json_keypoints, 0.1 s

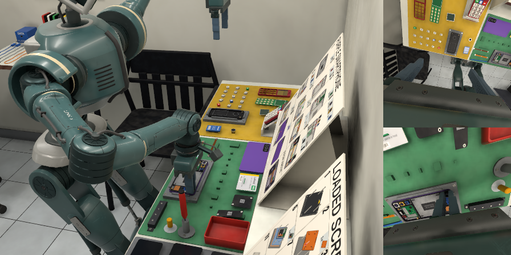R 388 -150 33, 0 -1 -100, 0 -100 1, 9. L 365 337 320, 0 0 -100, 0 -100 0, 110. Base. Camera 698 -992 759, -28 81 -51, 95 29 -7
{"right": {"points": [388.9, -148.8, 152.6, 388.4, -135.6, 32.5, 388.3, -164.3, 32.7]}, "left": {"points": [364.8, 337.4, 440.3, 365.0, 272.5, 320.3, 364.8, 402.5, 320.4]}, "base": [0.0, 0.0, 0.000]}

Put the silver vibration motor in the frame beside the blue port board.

{"right": {"points": [388.9, -148.9, 152.6, 388.5, -132.8, 32.4, 388.3, -167.4, 32.7]}, "base": [-0.1, 0.0, 0.000]}
